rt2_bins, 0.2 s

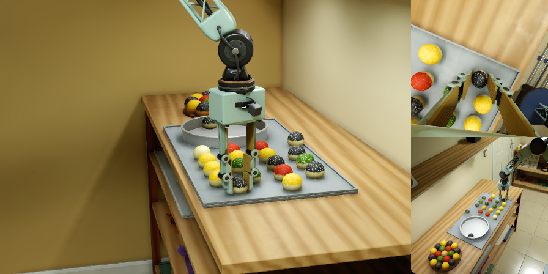R 897 -240 38, 0 0 -100, -97 -26 0, 44. Base. Camera 520 -1830 630, 18 94 -28, 98 -19 -2

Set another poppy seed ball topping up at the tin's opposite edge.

0 128 128 136 128 128 128 197 128 128 128
